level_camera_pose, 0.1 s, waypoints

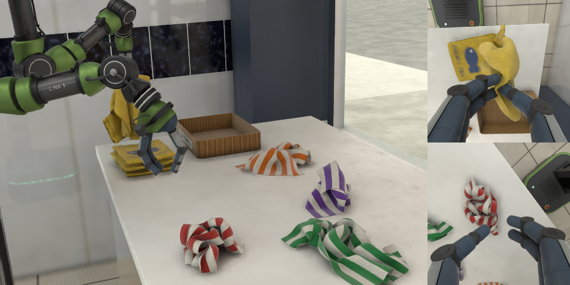R -131 422 1161, 8 100 3, -94 7 32, 25, tips 0 -21 146, 12 20 147, -12 21 147. L -320 340 1884, 0 100 -1, -18 1 98, 0, tips 0 6 145, 12 -6 147, -12 -7 147. Base. Camera 644, -2 30 95, 100 5 0
R467605540508600503406507532025t500500500i500500500m500500500 L420585721500600499482501598000t500500500i500500500m500500500 B500500500

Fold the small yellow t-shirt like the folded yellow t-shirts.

R467606540509600503406507532024 L416589731500600499469501595000t500477486i500519490m500520490
